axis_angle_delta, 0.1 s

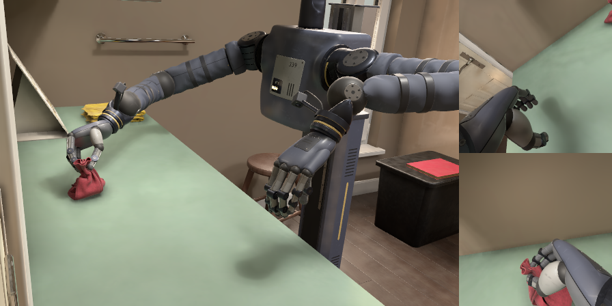R 691 -30 242, 27 73 -63, 94 -34 1, 5, tips 16 30 123, 21 55 124, 4 46 125, -13 47 121, -28 49 110. L 430 410 286, 0 0 -100, -100 -8 0, 60, tips 15 -9 124, 21 -84 125, 4 -84 125, -13 -84 121, -28 -87 109. Base. Camera 949 975 639, -53 -78 -33, -84 54 6

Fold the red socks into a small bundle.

right position: -0.2 -2.8 -0.2; rotation: 0.86 -0.30 -0.42 13.0; gripper: 0.0; thumb: 0.0 0.9 -0.2; index: 0.0 -0.2 -0.1; middle: 0.1 -0.4 -0.2; ring: 0.0 0.1 0.0; little: 0.0 0.0 0.0
left position: 0.0 0.0 0.0; gripper: 6.0; thumb: 0.0 0.0 0.0; middle: 0.0 0.0 0.0; ring: 0.0 0.0 0.0; little: 0.0 0.0 0.0
base: 0.0 0.0 0.0
